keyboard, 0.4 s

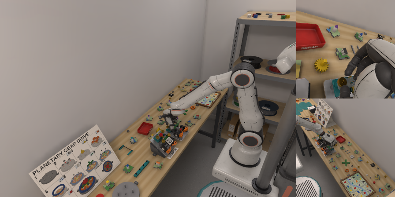R 79 943 1068, 1 100 0, -23 1 97, 13, tips 20 40 155, 25 87 157, 9 61 105, -14 57 94, -30 55 85. Base. Camera 1004, -4 54 84, 100 8 0

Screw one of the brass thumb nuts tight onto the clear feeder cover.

> a7 f1 s23 x8 thumb 2 3 0
